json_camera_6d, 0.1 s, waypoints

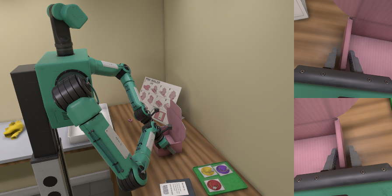R 148 309 1303, 63 66 41, 26 32 -91, 30. L 90 237 1490, 62 65 44, 26 36 -90, 30. Base. Camera 807, -5 -93 -37
{"right": {"position": [0.148, 0.309, 1.303], "rotation": [0.732, -0.680, -0.030, 0.261, 0.321, -0.910], "gripper": 0.030}, "left": {"position": [0.090, 0.237, 1.490], "rotation": [0.743, -0.667, -0.052, 0.261, 0.361, -0.895], "gripper": 0.030}, "base": [0.000, 0.000, 0.000]}

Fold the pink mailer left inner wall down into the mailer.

{"right": {"position": [0.143, 0.301, 1.298], "rotation": [0.726, -0.687, -0.037, 0.254, 0.317, -0.914], "gripper": 0.030}, "left": {"position": [0.085, 0.224, 1.483], "rotation": [0.735, -0.676, -0.052, 0.271, 0.363, -0.892], "gripper": 0.030}, "base": [0.000, 0.000, 0.000]}
